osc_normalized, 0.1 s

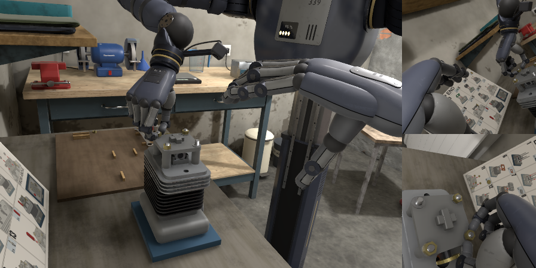R 518 -80 1053, -1 -1 -100, 93 36 -1, 7, tips 18 31 106, 18 63 108, 6 43 69, -9 40 62, -22 40 55. L 593 195 1166, 3 -65 -76, -4 76 -65, 96, tips 15 12 123, 21 -106 124, 4 -107 125, -13 -107 121, -28 -103 103. Base. Camera 895 335 1286, -72 -58 -36, -65 76 7

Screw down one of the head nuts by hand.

[0.004, -0.001, 0.003, -0.008, -0.006, 0.181, 0.84, 0.000, 0.000, 0.000, 0.000, 0.000, 0.000, 0.000, 0.000, 0.000, 0.001, 0.000, 0.006, -0.001, 0.000, 0.006, 0.000, 0.000, 0.000, 0.000, 0.000, 0.000, -1.00, 0.000, 0.000, 0.000, 0.000, 0.000, 0.000, 0.000, 0.000, 0.000, 0.000, 0.000, 0.000, 0.000, 0.000, 0.000, 0.000, 0.000, 0.000]
